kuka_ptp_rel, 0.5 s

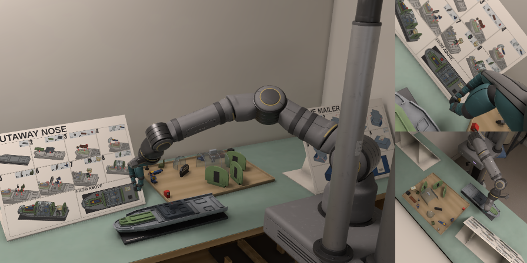R joints -25 64 56 69 89 -61 -97, 454 453 106, 0 0 -100, 98 21 0, 3, tips 13 28 104, 13 49 106, 6 37 54. Torso joints 576. Base. Camera -669 817 710, 84 -42 -34, -44 -90 2

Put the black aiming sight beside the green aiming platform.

PTP_REL {A1 -16.97, A2 8.98, A3 -2.73, A4 -17.28, A5 0.14, A6 -9.31, A7 8.13}
GRIP(0.3)
